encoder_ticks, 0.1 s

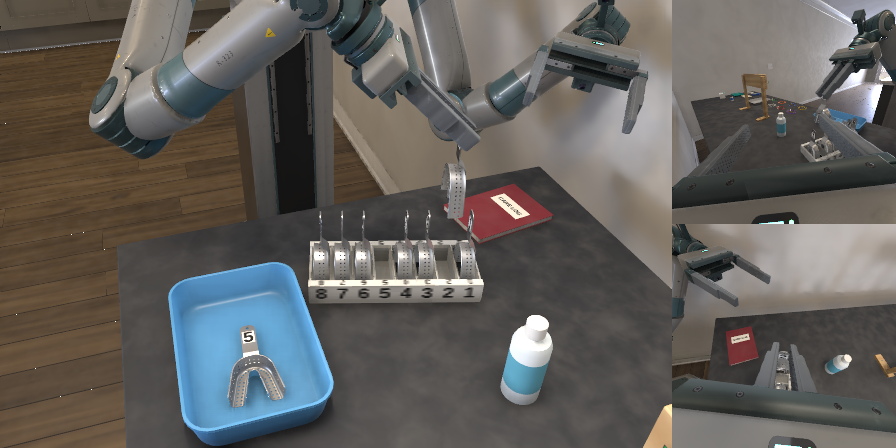R joints 64 29 -38 98 77 -83 169, 708 -76 249, 31 64 -70, 90 -44 0, 19. L joints 30 -3 18 114 59 -88 148, 695 132 228, 63 -76 -12, -76 -64 12, 128. Torso joints 663. Camera 1252 -527 633, -71 35 -61, 45 89 -1
2775,2381,1614,3165,2927,1098,3976,19,2391,2009,2253,3340,2715,1046,3727,128,663

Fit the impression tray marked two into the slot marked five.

2775,2385,1617,3168,2930,1097,3976,0,2391,2009,2253,3340,2715,1045,3727,128,663
